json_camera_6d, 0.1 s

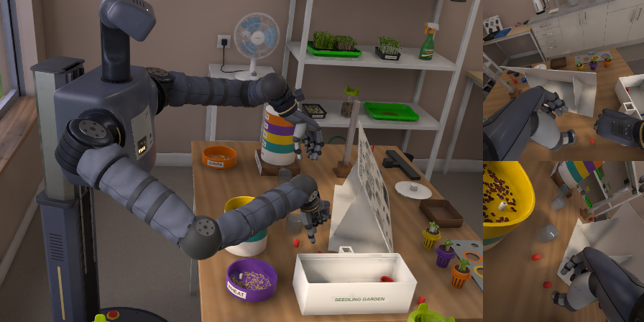R 202 204 1424, 21 91 37, 23 -41 88, 20, tips 15 22 125, 15 71 126, 6 43 74, -10 40 66, -22 39 59. L 187 -15 1437, 0 99 11, -89 5 -45, 33, tips 15 -23 124, 21 -71 125, 4 -71 126, -12 -71 122, -28 -74 109. Base. Camera 885, 8 -89 -44
{"right": {"position": [0.202, 0.204, 1.424], "rotation": [-0.952, 0.098, 0.291, 0.227, -0.414, 0.881], "gripper": 0.020, "thumb": [0.015, 0.022, 0.125], "index": [0.015, 0.071, 0.126], "middle": [0.006, 0.043, 0.074], "ring": [-0.010, 0.040, 0.066], "little": [-0.022, 0.039, 0.059]}, "left": {"position": [0.187, -0.015, 1.437], "rotation": [0.455, 0.097, -0.885, -0.891, 0.053, -0.452], "gripper": 0.033, "thumb": [0.015, -0.023, 0.124], "index": [0.021, -0.071, 0.125], "middle": [0.004, -0.071, 0.126], "ring": [-0.012, -0.071, 0.122], "little": [-0.028, -0.074, 0.109]}, "base": [0.000, 0.000, 0.000]}

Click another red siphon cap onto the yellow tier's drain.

{"right": {"position": [0.209, 0.219, 1.437], "rotation": [-0.958, 0.205, 0.198, 0.091, -0.439, 0.894], "gripper": 0.020, "thumb": [0.015, 0.022, 0.125], "index": [0.015, 0.071, 0.126], "middle": [0.006, 0.044, 0.075], "ring": [-0.010, 0.040, 0.066], "little": [-0.021, 0.039, 0.060]}, "left": {"position": [0.187, -0.015, 1.437], "rotation": [0.455, 0.097, -0.885, -0.891, 0.053, -0.452], "gripper": 0.033, "thumb": [0.015, -0.023, 0.124], "index": [0.021, -0.071, 0.125], "middle": [0.004, -0.071, 0.126], "ring": [-0.012, -0.072, 0.122], "little": [-0.028, -0.074, 0.109]}, "base": [0.000, 0.000, 0.000]}
